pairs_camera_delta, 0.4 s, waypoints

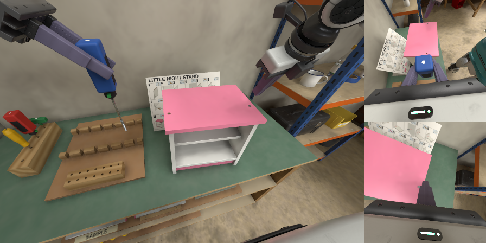R 250 -102 438, 2 31 95, 95 -31 9, 0. L -173 -124 307, 66 40 64, 28 66 -70, 42. Base. Head -15 43. Camera 584, 0 -73 -69

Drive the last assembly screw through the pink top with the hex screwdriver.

R: position x=+0 y=+0 z=+0 rotation rx=+0.0 ry=-0.1 rz=+0.0 | L: position x=+103 y=-59 z=-25 rotation rx=+0.4 ry=+4.2 rz=+3.8 grip=-10 | base forward=+0 left=+0 turn_left=+0.0
